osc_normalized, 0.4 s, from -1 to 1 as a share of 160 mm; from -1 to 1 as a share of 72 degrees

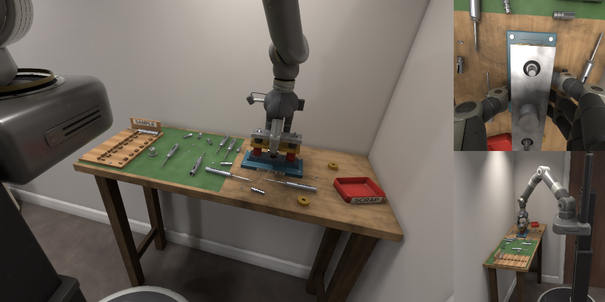R 477 -399 906, 0 0 -100, 99 -10 0, 43, tips 0 -35 176, 30 32 178, 0 32 178, -30 32 178. Base. Camera -189 -354 1254, 85 14 -51, 18 -98 2

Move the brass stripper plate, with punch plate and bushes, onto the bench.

[0.000, -0.001, -0.004, 0.000, 0.000, 0.000, 0.69, 0.000, 0.155, -0.067, 0.000, -0.074, -0.028, 0.000, -0.074, -0.028, 0.000, -0.075, -0.028, 0.000, 0.000, 0.000]
